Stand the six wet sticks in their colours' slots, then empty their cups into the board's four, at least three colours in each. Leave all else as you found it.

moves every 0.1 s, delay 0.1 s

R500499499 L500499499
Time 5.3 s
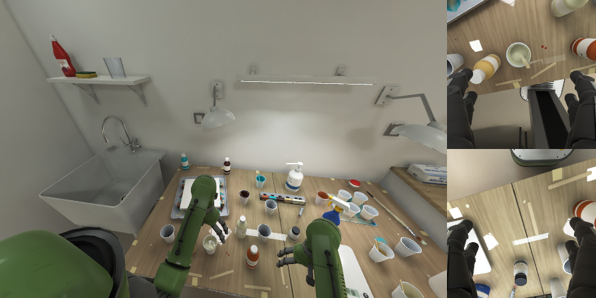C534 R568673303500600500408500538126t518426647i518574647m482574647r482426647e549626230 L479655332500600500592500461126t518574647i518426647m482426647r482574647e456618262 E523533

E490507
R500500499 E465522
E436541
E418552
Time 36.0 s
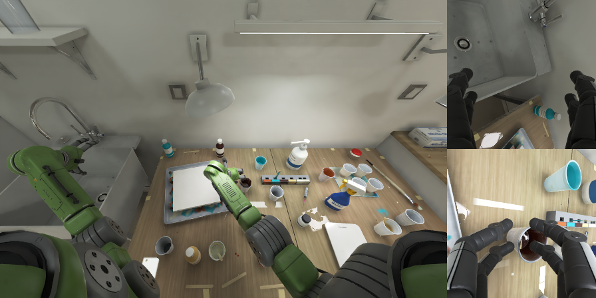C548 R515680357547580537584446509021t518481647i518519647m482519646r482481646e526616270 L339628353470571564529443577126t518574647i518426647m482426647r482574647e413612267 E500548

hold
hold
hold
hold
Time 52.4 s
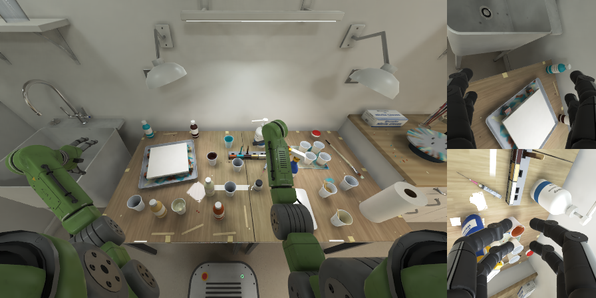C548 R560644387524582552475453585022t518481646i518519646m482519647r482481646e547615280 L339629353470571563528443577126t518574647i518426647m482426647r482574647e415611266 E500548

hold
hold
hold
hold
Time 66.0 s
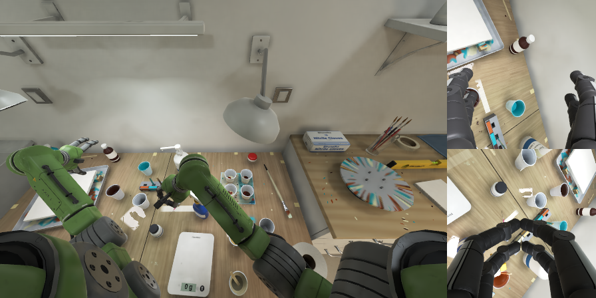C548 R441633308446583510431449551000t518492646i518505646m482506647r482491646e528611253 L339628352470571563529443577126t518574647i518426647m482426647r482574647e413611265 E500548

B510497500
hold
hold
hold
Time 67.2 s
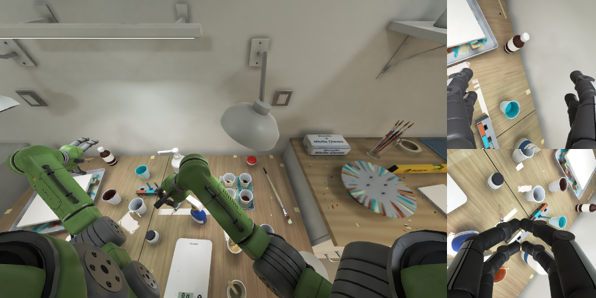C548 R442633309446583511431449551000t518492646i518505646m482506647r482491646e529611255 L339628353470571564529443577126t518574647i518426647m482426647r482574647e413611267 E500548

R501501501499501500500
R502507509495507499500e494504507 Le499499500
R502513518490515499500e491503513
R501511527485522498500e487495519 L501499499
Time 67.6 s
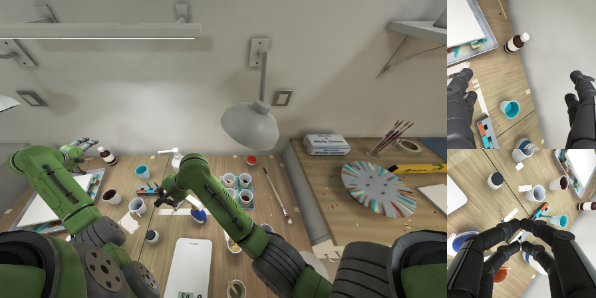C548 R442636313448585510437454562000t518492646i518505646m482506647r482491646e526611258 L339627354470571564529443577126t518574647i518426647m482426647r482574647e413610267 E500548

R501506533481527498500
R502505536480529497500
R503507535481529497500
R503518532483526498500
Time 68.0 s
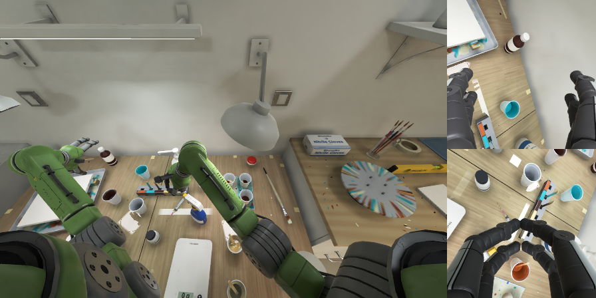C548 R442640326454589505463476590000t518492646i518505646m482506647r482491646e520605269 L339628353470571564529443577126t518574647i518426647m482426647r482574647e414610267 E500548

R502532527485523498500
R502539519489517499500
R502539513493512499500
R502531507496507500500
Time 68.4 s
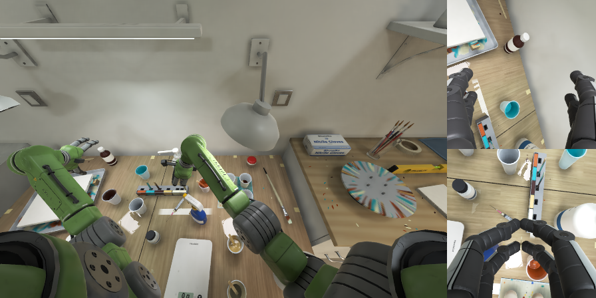C548 R443655338458591499493498600000t518492646i518505646m482506647r482491646e517605277 L339628353470571564529443577126t518574647i518426647m482426647r482574647e414610266 E500548

R501520504498504500500
R501510501
R501502499500501500500
hold
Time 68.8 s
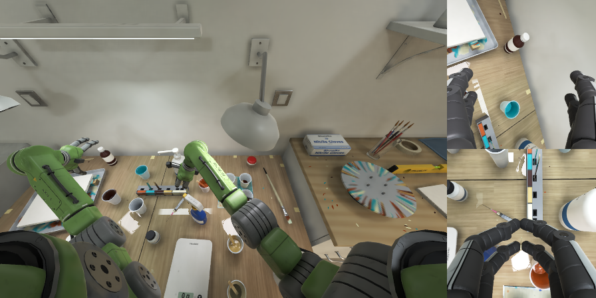C548 R443661339458591498497500600000t518492646i518505646m482506647r482491646e516607278 L339628353470571564529443577126t518574647i518426647m482426647r482574647e414610267 E500548

hold
hold
R490500505
R480501511
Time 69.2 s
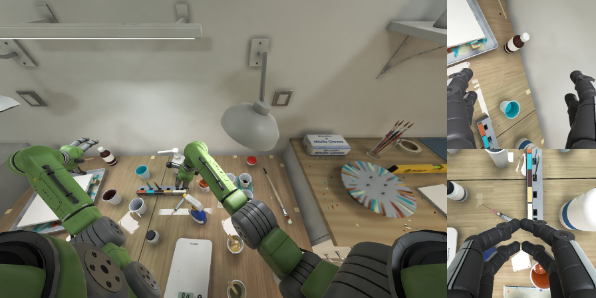C548 R441661340458591499497500600000t518492646i518505646m482506647r482491646e515606279 L339628353470571564529443577126t518574647i518426647m482426647r482574647e414610267 E500548

R474502514501500501500
R472502514
R473502514501501501500
R477503512
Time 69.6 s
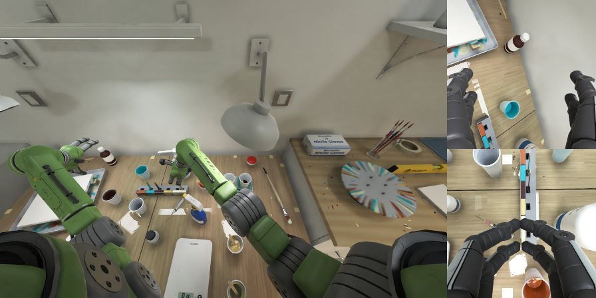C548 R430662346457590499498500600000t518492646i518505646m482506647r482491646e506601287 L339628353470571564529443577126t518574647i518426647m482426647r482574647e414610266 E500548

R486509507
R495514503
R500517500
R501516499
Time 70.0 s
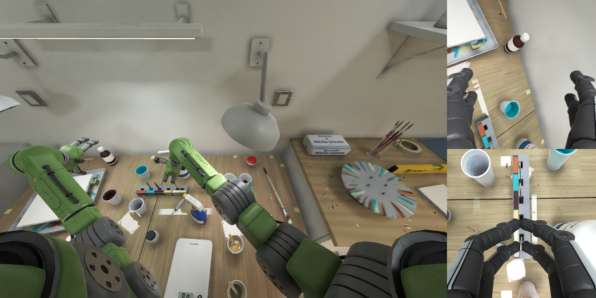C548 R425667349457590499498500600000t518492646i518505646m482506647r482491646e502600290 L339628353470571564529443577126t518574647i518426647m482426647r482574647e414610266 E500548

R501515498
R501512499
R501507499
hold
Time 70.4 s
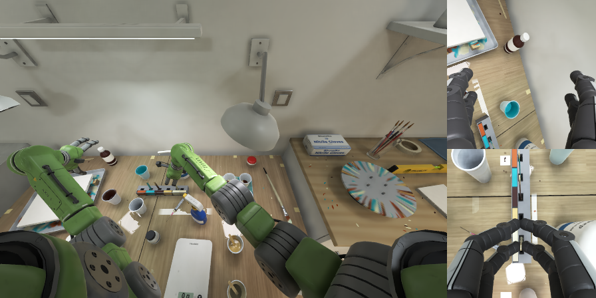C548 R425674349457590499498500600000t518492646i518505646m482506647r482491646e502602291 L339628353470571564529443577126t518574647i518426647m482426647r482574647e414610266 E500548

hold
hold
hold
Rr500504498
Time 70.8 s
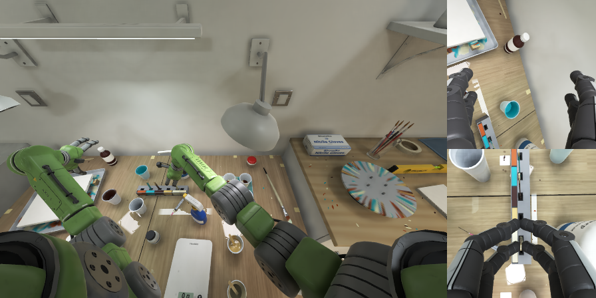C548 R425674349457590500498499600000t518492646i518505646m482506647r482491646e502602291 L339628353470571564529443577126t518574647i518426647m482426647r482574647e414610267 E500548

Rt500499500i500501500m500499499r500500499
Rt500493501i500509501m500507500r500494500
Rt500490500i500513500m500512500r500490500
Rt500491500i500512500m500513500
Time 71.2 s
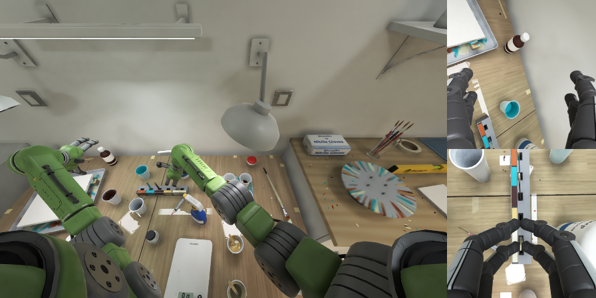C548 R425674349457590500498499600004t518488646i518509646m482509646r482489646e502602291 L339628353470571564529443577126t518574647i518426647m482426647r482574647e414610266 E500548

Ri500508500m500508500
hold
hold
hold
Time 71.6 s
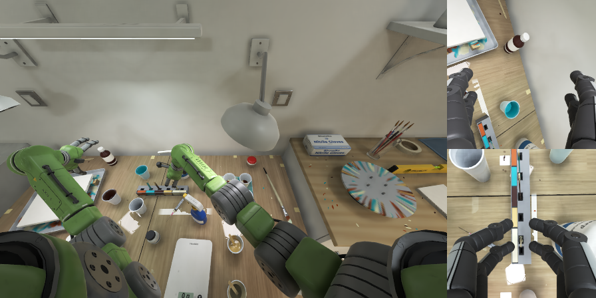C548 R425674349457590500498499600021t518481646i518519646m482519646r482481646e502602291 L339628353470571564529443577126t518574647i518426647m482426647r482574647e414610267 E500548

hold
R506486499 L509501499497508503500t500494500i500506500m500506500r500494500
R513473500500501501500 L518505500494516507500t500489500i500511500m500511500r500489500
R525468505499506503500 L529508501491525510500t500488500i500512500m500512500r500488500
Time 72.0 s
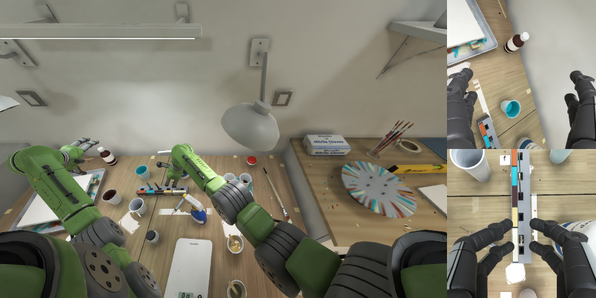C548 R427670349457590500498499600022t518481646i518519646m482519646r482481646e504602289 L342629353473572564536446576125t518571647i518429647m482429647r482571647e415611266 E500548

R537471512497512505500e527507494 L537510502488533513500t500491500i500511500m500511500r500489500
R548479520496518508500 L542511503486539515500t500493500i500511500m500511500r500489500
R555488526495523511500 L544512503487542516500t500495500i500511500m500511500r500489500e504503506
R558492529495526513500 L545512503488544516500t500495500i500511500m500511500r500489500e504504508
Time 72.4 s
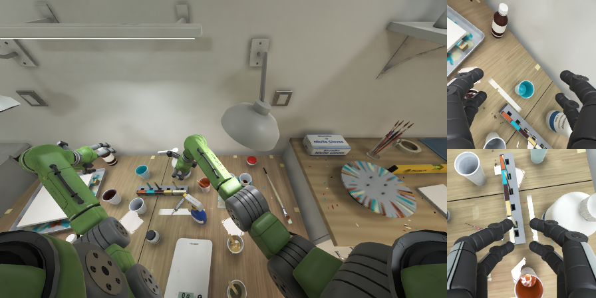C548 R443660356449586506519504598022t518481646i518519646m482519646r482481646e518607286 L357634355489579560579471554098t518558647i518444647m482444647r482556647e417612268 E500548

R557492530496526514500 L544511503489545515500t500494500i500511500m500511500r500489500
R556492529498525514500 L544508503491545514500t500493500i500511500m500511500r500489500
R554493527500524514500 L543507503493545513500t500492500i500511500m500511500r500489500
R547494522501520513500 L540504503494542512500t500491500i500512500m500512500r500488500
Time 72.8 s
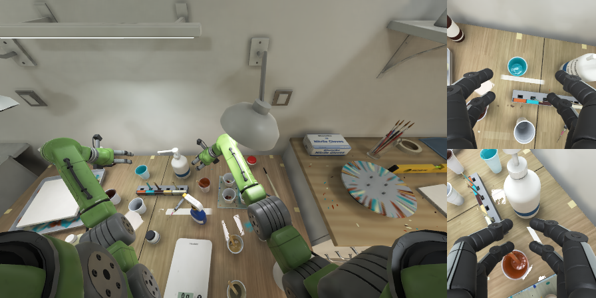C548 R469655371437573527555518581022t518481646i518519646m482519646r482481646e532612280 L379639356508588547599499486075t518550647i518458647m482458647r482542647e420612271 E500548

R538495517501516511500 L536502503496537509500t500491500i500512500m500512500r500488500
R532496513501513508500 L529501502497530507500t500491500i500512500m500512500r500488500
R531495511502511506500 L524500501498525505500t500491500i500512500m500512500r500488500
R540489510503512505500 L526498501498528505500t500488500i500512500m500512500r500487500
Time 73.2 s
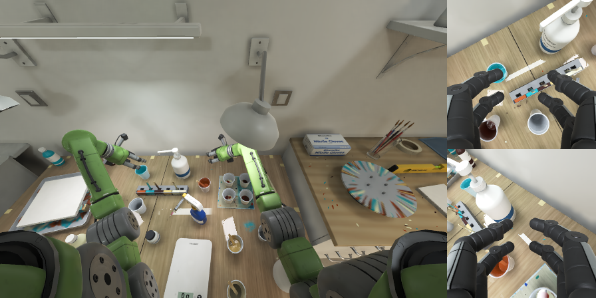C548 R482653377435565540567525570022t518481646i518519646m482519646r482481646e538615276 L391640357516591538583508445054t518540647i518470647m482470647r482530647e422610274 E500548

R550483508503514504500 L532499502498534506500t500488500i500506500m500506500r500494500
R557478504503514502500 L535499503499538506500t500487500i500506500m500506500r500495500e505496513
R559475501503512499500 L535499502500538506500t500493499i500502499m500502499r500498499e506498515
R555476499502510497500 L529499502500531504500t500491497i500517495m500517495r500483495
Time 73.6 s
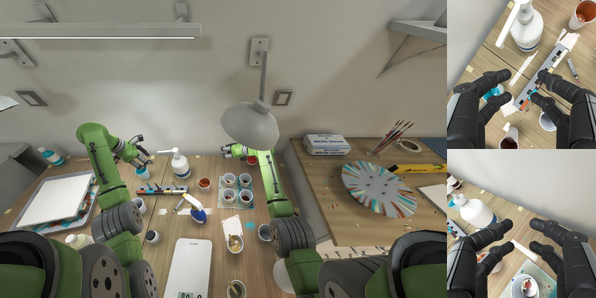C548 R507644381442560556579524556022t518481646i518519646m482519646r482481646e544616269 L406640358525594524538513409028t518524647i518480647m482480647r482520647e424609279 E500548

R551477498502508497500 L523499502500524502500t500497500i500501500m500501500r500499500
R552476498502507497500 L523500501500525502500t500494499i500507498m500507498r500493498
R553474499501507496500e506497499 L526501501501529502500t500484494i500518491m500518491r500482491e508488509
R549477499500506496500e506500503 L532503502501535502500t500499500i500495501m500495501r500505501e510484510
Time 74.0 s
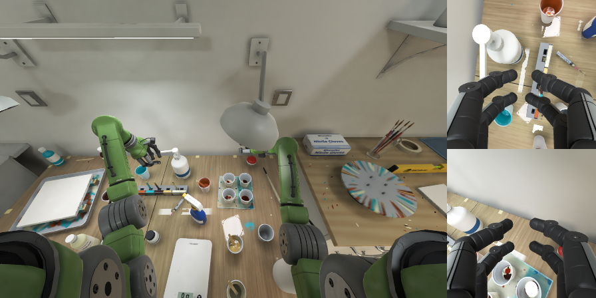C548 R530634381452560564586519546022t518481646i518519646m482519646r482481646e549614266 L417641359529595513499514401010t518516645i518490644m482490644r482510644e427606283 E500548

R544480499500505497500 L536504503502539501500t500503502r500509503
R544480499500504496500 L533504503502535500500
R547477499501504495500 L526504502501529500500
R552474498501505494500 L522505501501524500500
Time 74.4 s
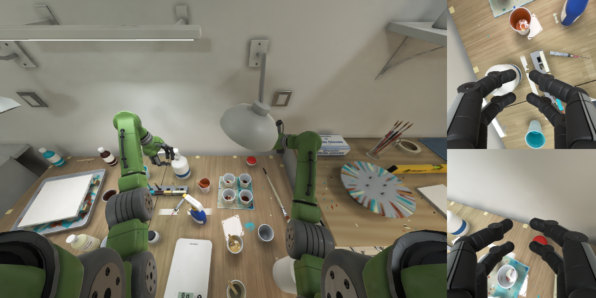C548 R550626381460562567590514541022t518481646i518519646m482519646r482481646e553612269 L430644360531595499450516415021t518518646i518482646m482482646r482518646e431603288 E500548

R556472498500506494500 L521507500502523499500
R558471498500506493500 L527512501502529498500
R558472498501506492500 L533518502502537497500
R558473498501506492500 L535524503502539496500
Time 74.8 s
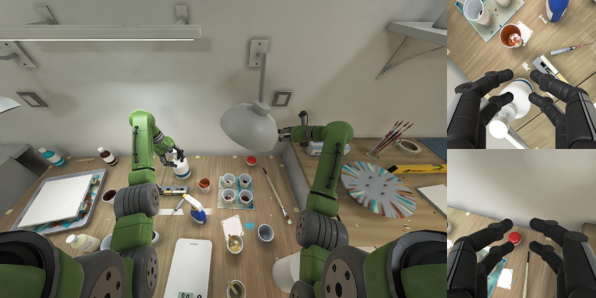C548 R575614381472565571594505533022t518481646i518519646m482519646r482481646e561605273 L442650361531594488418519446022t518519647i518481646m482481646r482519647e436604294 E500548

R558473498501506492500 L533528503502536496500
R557473498501506491500 L529529502502532495500
R557473497501506490500 L526528501502528495500
R557473496502507490500 L523526500502525496500
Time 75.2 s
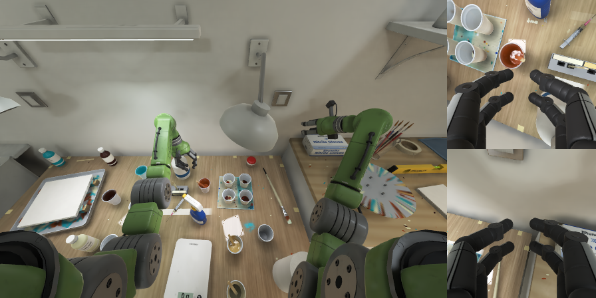C548 R601603380486567573596492525022t518481646i518519646m482519646r482481646e570597277 L454662362528593475404526491022t518519647i518481646m482481646r482519647e442609300 E500548

R558474496502508490500 L521523500502523496500
R558476496502508490500 L516518500502518497500
R558476496503508490500 L510513500502513498500
R558478495504509490500e522492507 L505506499
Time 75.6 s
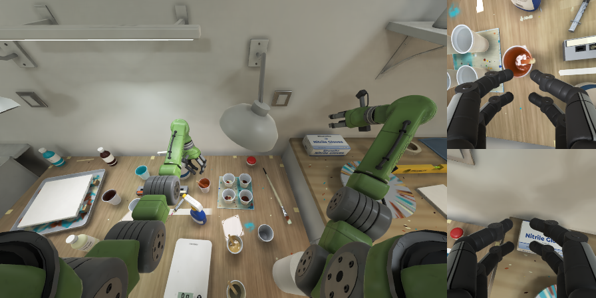C548 R627593379504565576597478514022t518481646i518519646m482519646r482481646e580590281 L462671362524592469406530519022t518519647i518481646m482481646r482519647e446612304 E500548

R558480495505509489500
R559483494506510488500 L499499498500500500500
R559485494506510488500
R553489495505509489500
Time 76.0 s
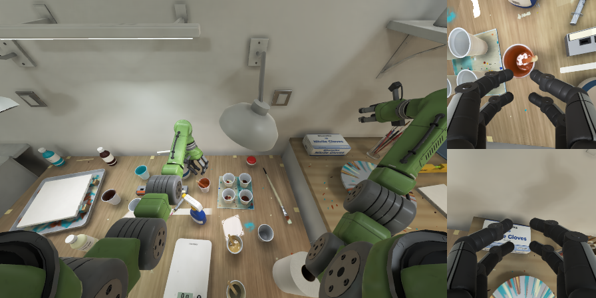C548 R650586377521559578594465501022t518481646i518519646m482519646r482481646e590587282 L462671362523592469407530520022t518519647i518481646m482481646r482519647e446611304 E500548

R545492496504507491500
R532495497503505493500
R520496498503504495500
R508498498502502497500
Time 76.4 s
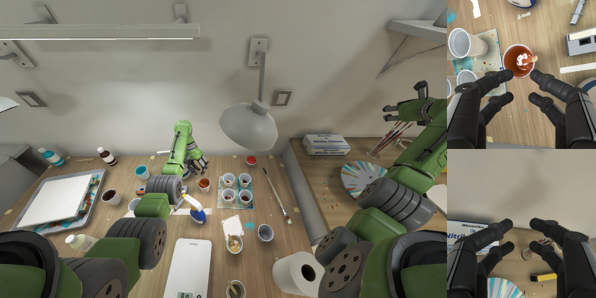C548 R669582376535551578588454491022t518481646i518519646m482519646r482481646e595585282 L462671362523592469407530520022t518519647i518481646m482481646r482519647e446612304 E500548

hold
R498499499
hold
hold
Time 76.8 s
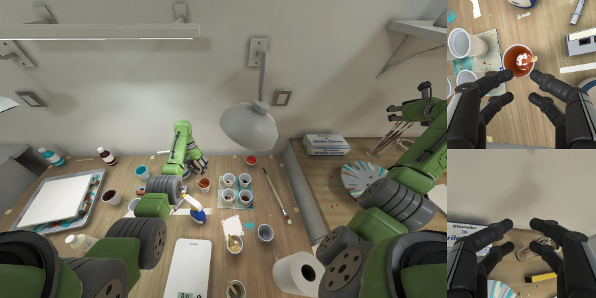C548 R670582376536550579588453490022t518481646i518519646m482519646r482481646e595585282 L462671362523592469407530520022t518519647i518481646m482481646r482519647e446612304 E500548

hold
R497499499 L498499498
R496498499 L497499498
R496498498
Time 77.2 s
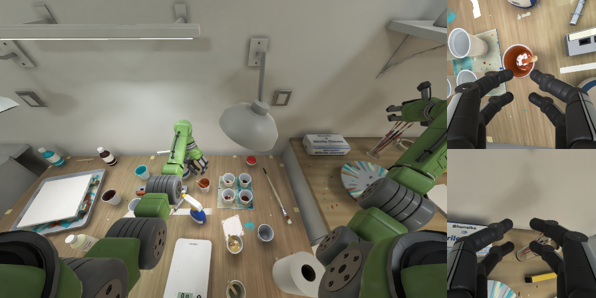C548 R670582376536550579588453490022t518481646i518519646m482519646r482481646e594586282 L462671362523592469407530520022t518519647i518481646m482481646r482519647e446612304 E500548

hold
hold
hold
L493504488500504500500
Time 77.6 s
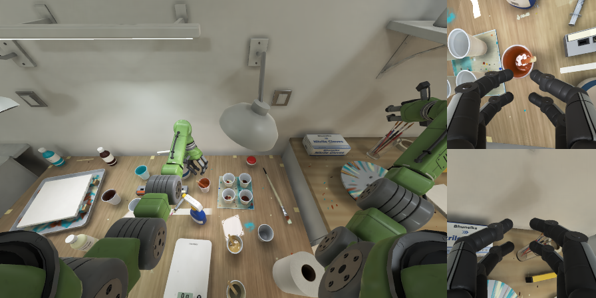C548 R669582376536550579588453490022t518481646i518519646m482519646r482481646e594586282 L462671362523592469407530520022t518519647i518481646m482481646r482519647e446612304 E500548

L487509478500508500500
L485512473500510499500
L486514474500509499500
L492517479500507500500
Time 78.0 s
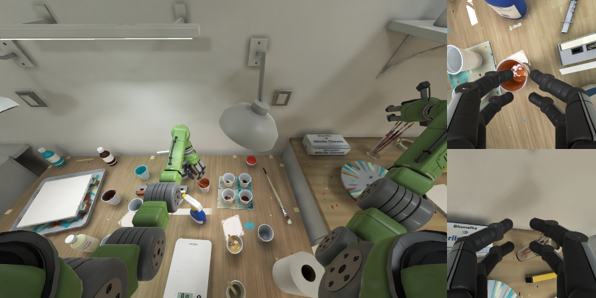C548 R669582376536550579588453490022t518481646i518519646m482519646r482481646e594586282 L457675354520592467410531530022t518519647i518481646m482481646r482519647e444618296 E500548

L498517485
L500511492
hold
hold
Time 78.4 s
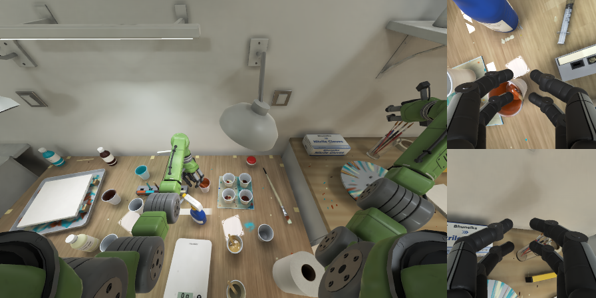C548 R669582376536550579588453490022t518481646i518519646m482519646r482481646e594586282 L456681349518592466411531534022t518519647i518481646m482481646r482519647e444622293 E500548

hold
Lt500497500i500502500m500502500r500497500
L499499499500501500500t500495500i500504500m500504500r500495500
Lt500495500
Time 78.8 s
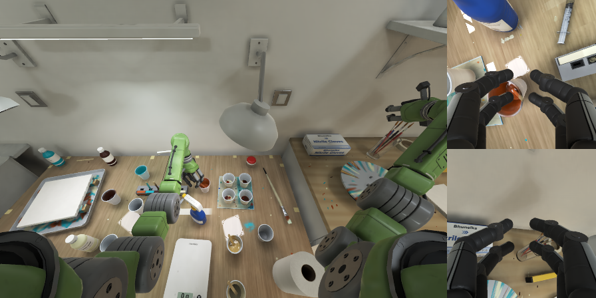C548 R669582376536550579588453490022t518481646i518519646m482519646r482481646e594586282 L456681349518592466411531535018t518516647i518482646m482482646r482517647e445622293 E500548

Lt500495500i500504500m500504500r500495500
Lt500495500i500504500m500504500r500495500
Lt500495500i500504500m500504500r500495500
Lt500495500i500504500m500504500r500495500
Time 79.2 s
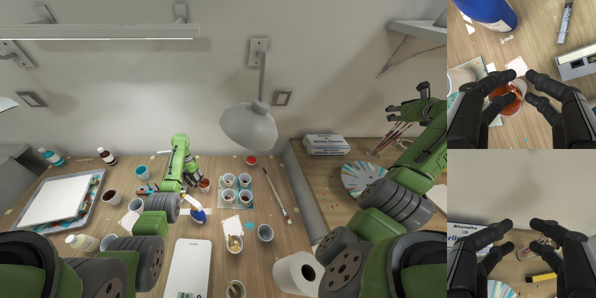C548 R669582376536550579588453490022t518481646i518519646m482519646r482481646e594586282 L456681349518592466411530535008t518511647i518486646m482486646r482512647e444622293 E500548

L499499498t500495500i500504500m500504500r500495500
Lt500495500i500504500m500504500r500495500
Lt500497500i500505500m500505500r500496500
Li500505500m500502500r500497500
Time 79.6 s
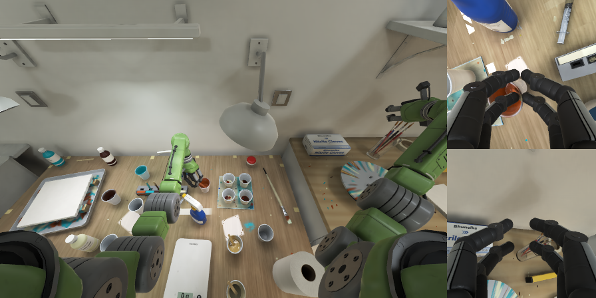C548 R669582376536550579588453490022t518481646i518519646m482519646r482481646e594586282 L456681349518592466411530535000t518505647i518490647m482490647r482507647e445622293 E500548

Li500505500m500499500r500499500
Lt500496498i500505497m500505497r500494497
Lm500506497r500493497
Lt500495498i500505497m500507498
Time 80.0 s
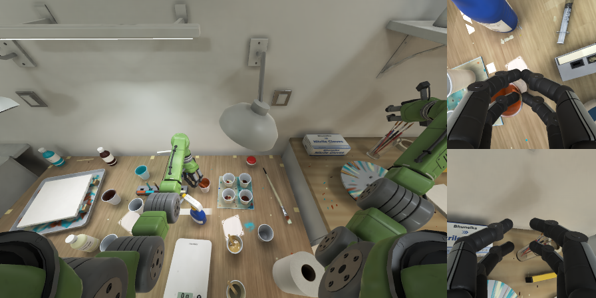C548 R669582376536550579588453490022t518481646i518519646m482519646r482481646e594586282 L456681349518592466411530535000t518505647i518492647m482491646r482506647e445622293 E500548

Li500505498
hold
hold
hold
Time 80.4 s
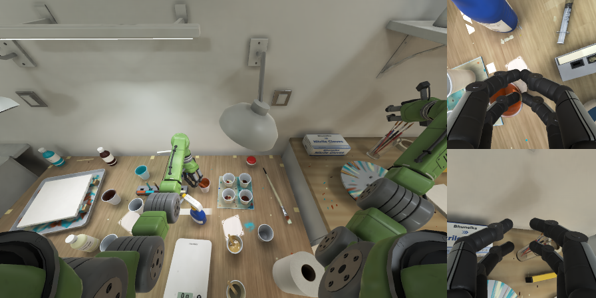C548 R669582376536550579588453490022t518481646i518519646m482519646r482481646e594586282 L456681349518592466411530535000t518504647i518492647m482491647r482506647e445622293 E500548

L499489499i500505498
L499479499
L499475499t500497498
L499475498500499499500
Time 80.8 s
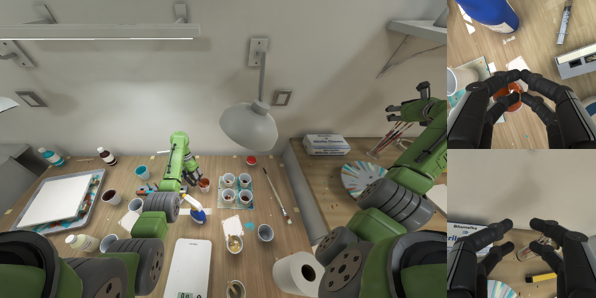C548 R669582376536550579588453490022t518481646i518519646m482519646r482481646e594586282 L456674349518592466411530535000t518504647i518492647m482491647r482506647e445617293 E500548

L499475498
L499474499i500504498
L498472499
L496471499500499500500
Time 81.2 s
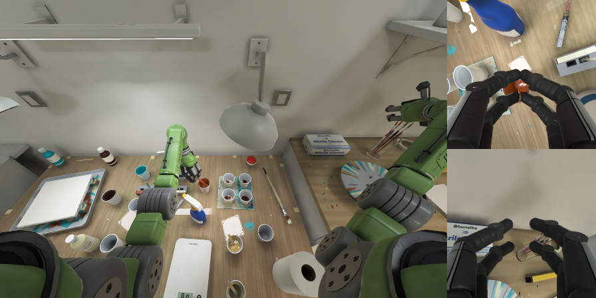C548 R669582376536550579588453490022t518481646i518519646m482519646r482481646e594586282 L456664349519592466411531534000t518504646i518492646m482491647r482506647e444607293 E500548

L489473497503494500500
L480476495506488500500
L470480493509483500500
L463483493511480500500
